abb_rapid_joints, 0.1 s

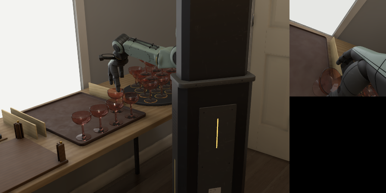R joints -37 -1 99 -21 -67 37, 498 249 923, 0 0 -100, 100 6 0, 96, tips 19 -1 149, 30 114 150, 8 114 150, -13 48 79. Torso joints 839. Camera -1223 453 1509, 92 -19 -35, -21 -98 -3
MoveAbsJ [-37.0,-1.5,98.9,-21.5,-66.7,36.8], vmax, fine, tool0;
g_MoveTo 95.5;
Set_thumb [19.0,-1.0,148.7];
Set_index [30.5,113.6,150.1];
Set_middle [8.5,113.7,149.9];
Set_ring [-13.3,48.1,79.5];
Set_torso [839.1];

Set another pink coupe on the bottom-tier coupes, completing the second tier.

MoveAbsJ [-36.9,-1.5,98.2,-21.4,-66.0,36.9], vmax, fine, tool0;
g_MoveTo 95.4;
Set_thumb [19.0,-1.0,148.8];
Set_index [30.2,113.5,150.1];
Set_middle [8.4,113.3,149.9];
Set_ring [-13.3,48.1,79.1];
